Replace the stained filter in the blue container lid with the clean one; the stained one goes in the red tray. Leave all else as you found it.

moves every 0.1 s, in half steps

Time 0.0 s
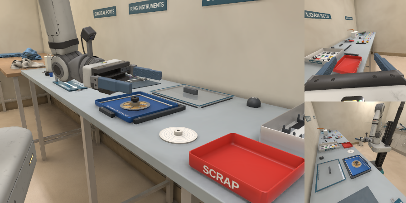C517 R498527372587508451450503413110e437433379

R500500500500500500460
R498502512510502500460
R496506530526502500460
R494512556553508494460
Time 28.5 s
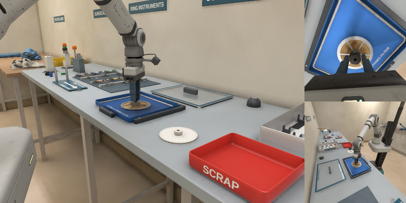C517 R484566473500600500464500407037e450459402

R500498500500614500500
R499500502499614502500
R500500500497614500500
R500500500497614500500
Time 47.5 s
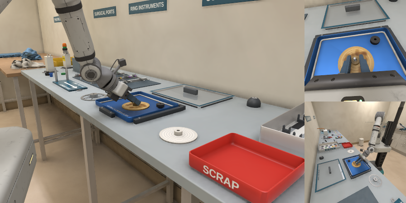C517 R485570475563564544557500418023e435453403

R500472500
R498456499
R501446496
R511434480500506500500
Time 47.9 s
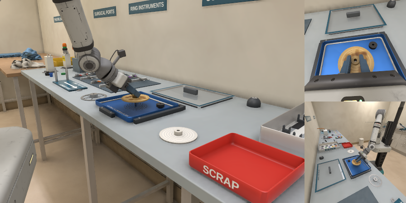C517 R485560475563564544557500418023e434447398

R524432460500514500500
R541450433500518500500
R553474411498516499500
R561490401498516499500
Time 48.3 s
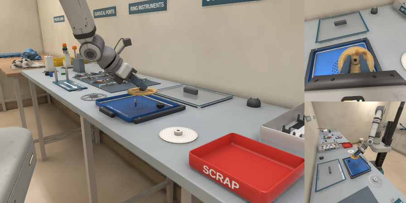C517 R494551459568564536547500412023e435439388

R561496398500516500500
R560500399500518500500
R561500398500520500500
R561500398498522499500
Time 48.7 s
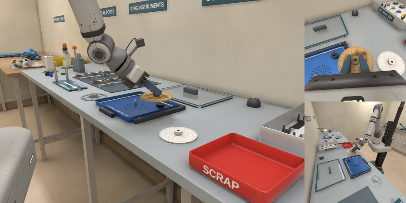C517 R507551438571564527535500406023e441435380

R559498396498524499500
R559500396500524500500
R559500396500524500500
R559500396500524500500
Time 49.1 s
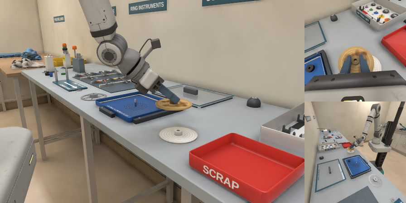C517 R520551416575564515519500402023e447432372

R558500398498526499500
R558498398498526499500
R559498396498526499500
R559498396500526500500
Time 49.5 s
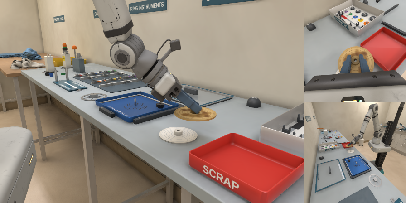C517 R532551394577564500501500400023e454431365

R558500398500524500500
R557500400500522500500
R557500400498520499500
R556506404498520499500
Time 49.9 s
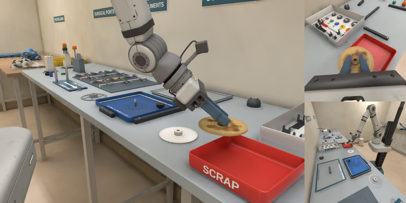C517 R544551373576564489485500401023e461432357

R551516410500520500500
R535526436500518500500
R519528464500516500500
R506520487
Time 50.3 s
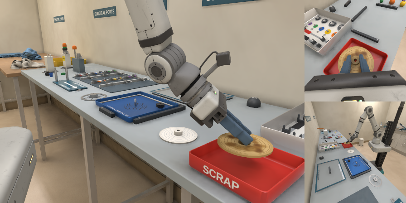C517 R551557361574565480473500404023e469436354

R501506496
hold
hold
hold
hold
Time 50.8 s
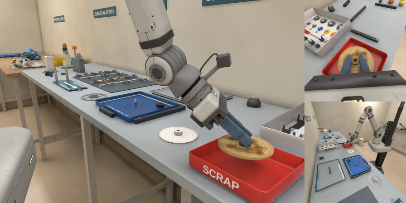C517 R551557361574565479473500404023e470436355

R514504496
R526512493
R528528494
R518540497
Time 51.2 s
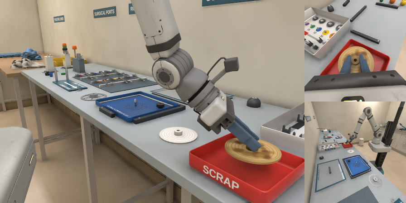C517 R555560360573565479473500404023e473439355

R507546498
R501546498
R500534500
R500520500500500497515
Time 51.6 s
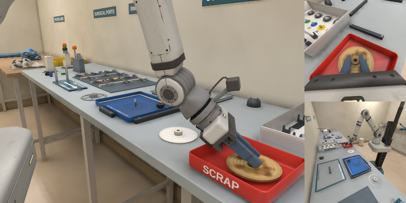C517 R556569360573565479473500404023e480445357

hold
R499502502500500500500
R500500500
hold
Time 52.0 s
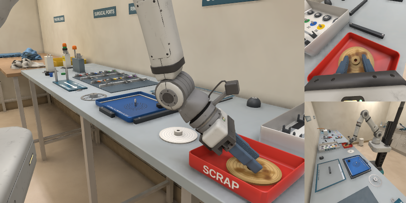C517 R556570360574564479473500404038e481446358

hold
hold
hold
R500486500
R500472500
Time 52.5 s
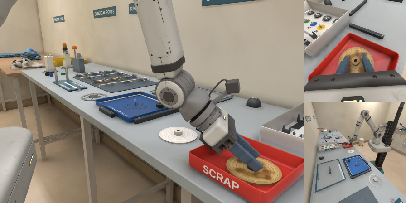C517 R556568360574564479473500404038e480446358

R499462502
R495458503
R483454518500492500500
R467454538501484498500
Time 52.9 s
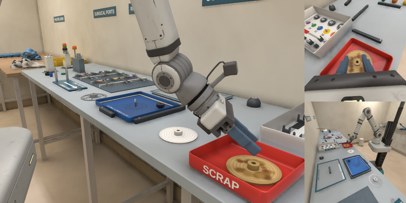C517 R554559362575564482477500403038e474439355

R448468559500482497500
R437484570498484499500
R432494576498484499500
R430496575501484498500
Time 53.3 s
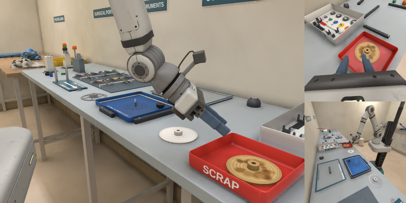C517 R541556377577563491489500401038e464435360

R429498576501484498500
R429500576498484499500
R432502576498484499500
R431502573501484498500
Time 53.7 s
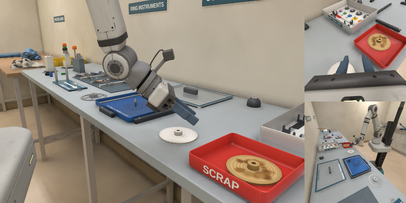C517 R526556393579562500500500400038e456434368

R437506570501484498500
R443514562500484500500
R459522544500486500500
R477524525500488500500
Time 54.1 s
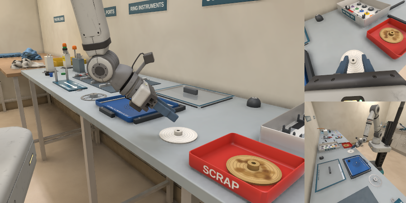C517 R515559405579561508510500401038e451435375

R491516511
hold
R500500500
hold
R503502500
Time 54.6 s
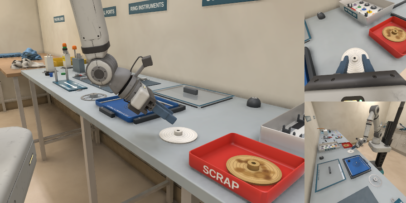C517 R515561405578561510512500401038e451436377

R513512503
R523524506
R527534508
R524536509
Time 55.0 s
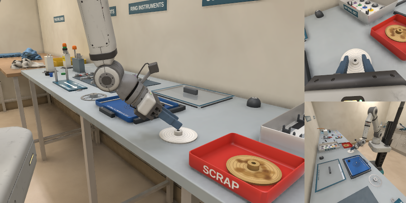C517 R519566407578561510512500401038e455440380

R513530506501500498500
R504522501
R498514499
R500508500
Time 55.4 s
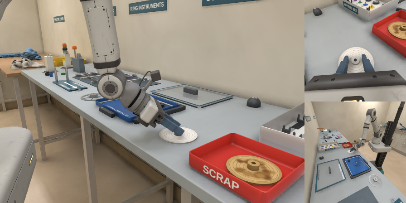C517 R520571407579561510512500401038e459445383

R500504500
hold
hold
R500498500500500500480
hold
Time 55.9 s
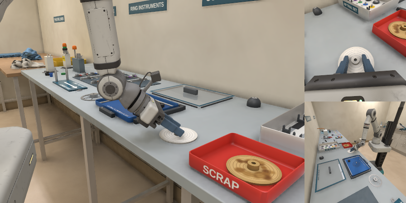C517 R520571407579561510512500401038e459445383

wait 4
R500500500500500500495
hold
hold
R500490500
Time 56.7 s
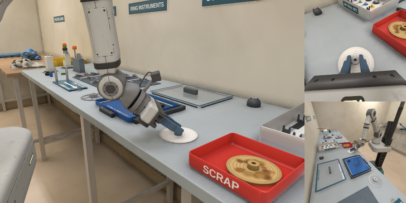C517 R520571407579561510512500401022e459445383

R499478502500498500500
R495458509500492500500
R488442521500486500500
R475440551500482500500
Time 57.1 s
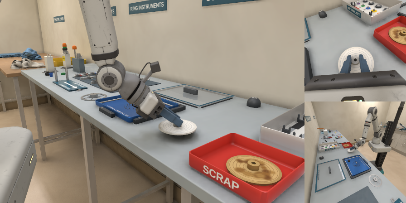C517 R519563409578561514518500402022e455439378

R459450577500480500500
R450468598500480500500
R446484603500482500500
R446494603500482500500
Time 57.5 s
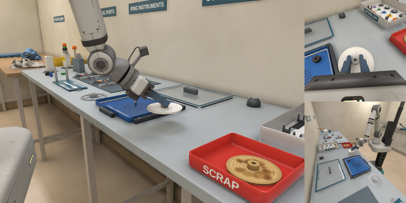C517 R510555428576561524530500405022e445436380

R445498604500482500500
R445500604502482501500
R445500604502482501500
R446500603500482500500
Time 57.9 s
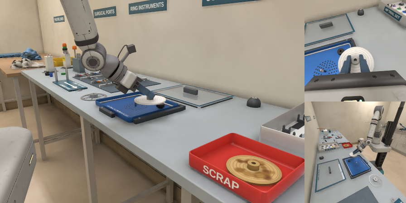C517 R498555450572561533542500409022e439439387

R446500600500482500500
R448506597500484500500
R452512589502484501500
R466522565502486501500
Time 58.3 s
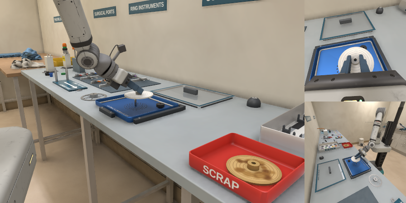C517 R488557470568561541552500415022e434444395

R480526538500488500500
R492518514500492500500
R496508505
hold
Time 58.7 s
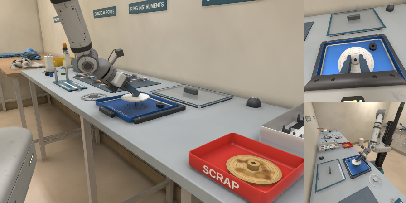C517 R485560475565561546557500418022e433447398

hold
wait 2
R500502500
R500506500
R500510500
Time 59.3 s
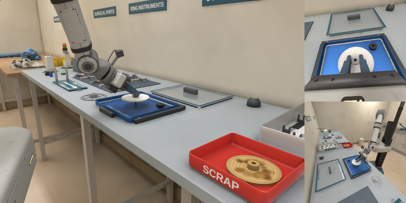C517 R485561475565561545557500418022e433448399

R500512500
R500512500
R500512500
R500510500
